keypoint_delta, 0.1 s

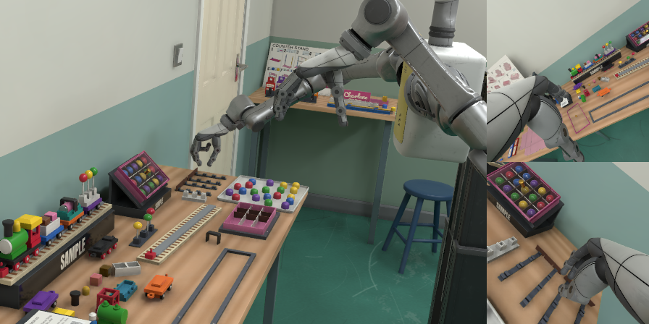R -75 717 2385, -5 100 -2, -100 -5 -3, 18, tips 16 34 134, 26 68 135, 7 68 135, -11 44 71. L 160 296 1355, 0 100 0, 99 0 -14, 104, tips 9 10 133, 25 -112 135, 6 -113 135, -11 -113 131. Base. Camera 802, 2 28 96, 100 -8 0

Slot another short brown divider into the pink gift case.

R476503541496499499505500510t500500500i500500500m500500500r500500500 L500500500 B500500500
